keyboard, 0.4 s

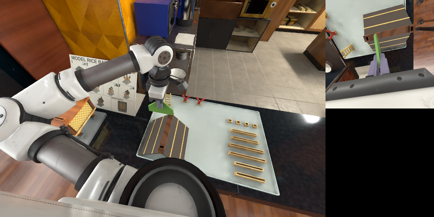R -9 401 335, 1 100 0, -24 0 -97, 5. Base. Head 8 52. Camera 649, 0 79 61, 100 0 0

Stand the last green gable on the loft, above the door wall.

> a95 r9 w18 x5
